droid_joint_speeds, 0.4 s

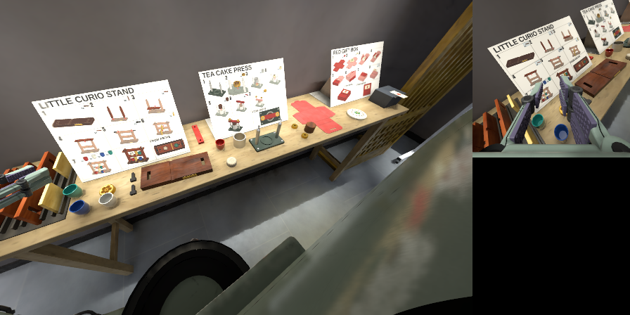R joints -73 50 24 101 82 98 50, 681 255 1008, 67 -66 -35, -74 -62 -25, 30. Torso joints 605. Base. Camera 221 -43 1331, 54 -36 -76, -55 -83 0

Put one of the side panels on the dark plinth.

[-0.09, 0.02, -0.01, -0.42, 0.30, -0.20, 0.14, 0.75, 0.000, 0.000, 0.000, 0.000]
